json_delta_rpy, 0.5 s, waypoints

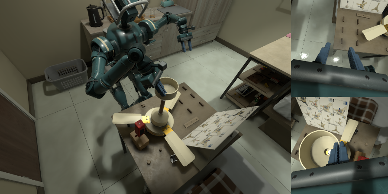R 572 -247 1161, 59 20 -78, 34 -94 1, 3. L 378 326 1055, 63 -23 -74, -34 -94 0, 48. Base. Camera 776 -602 1607, -42 48 -77, 73 69 4

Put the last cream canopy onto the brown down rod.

{"right": {"position": {"x": 1.5, "y": -0.1, "z": -11.2}, "rotation": {"roll": -0.7, "pitch": 0.5, "yaw": 0.0}, "grip": 0.00}, "base": {"forward": 0.0, "left": -0.1, "turn_left": 0.0}}
